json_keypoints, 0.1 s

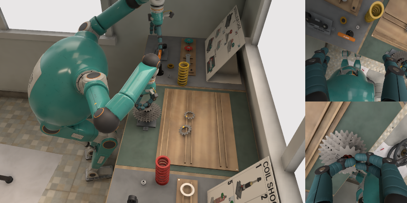R 300 -363 95, -20 -10 -98, -92 -34 22, 0, tips 0 -9 129, 12 5 129, -12 5 129. L 438 -53 251, 0 0 -100, 0 -100 0, 126, tips 0 75 145, 12 -74 147, -12 -74 147. Base. Camera 162 -1197 958, 16 70 -70, 98 -22 0
{"right": {"points": [323.8, -351.0, 211.6, 309.3, -359.2, 92.3, 291.0, -366.0, 96.7], "thumb": [0.0, -9.1, 129.5], "index": [11.5, 5.4, 129.3], "middle": [-11.5, 5.2, 129.2]}, "left": {"points": [437.3, -53.1, 370.6, 437.7, -126.3, 250.7, 437.5, 19.8, 250.5], "thumb": [0.0, 75.1, 145.4], "index": [11.5, -74.1, 146.5], "middle": [-11.5, -74.1, 146.5]}, "base": [0.0, 0.0, 0.000]}

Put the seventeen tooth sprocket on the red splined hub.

{"right": {"points": [331.5, -349.4, 214.5, 312.3, -359.2, 96.0, 293.5, -365.6, 101.3], "thumb": [0.0, -6.1, 127.3], "index": [11.5, 5.2, 129.8], "middle": [-11.5, 4.5, 129.2]}}
